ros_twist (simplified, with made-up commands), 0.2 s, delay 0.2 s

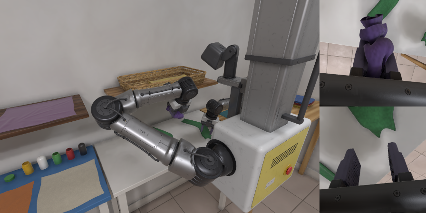R 383 -140 71, 18 9 -98, -80 -57 -19, 46. L 347 131 293, 54 0 -84, 0 -100 1, 17. Base. Camera -268 561 664, 79 -45 -41, -51 -86 -4

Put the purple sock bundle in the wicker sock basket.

right_twist: {linear: {x: 0.000, y: 0.000, z: 0.000}, angular: {x: 0.00, y: 0.00, z: 0.00}}
right_gripper: {position: 0.046}
left_twist: {linear: {x: -0.003, y: 0.025, z: 0.233}, angular: {x: 0.01, y: -0.28, z: 0.02}}
left_gripper: {position: 0.012}
cmd_vel: {linear: {x: 0.000, y: 0.000}, angular: {z: 0.00}}
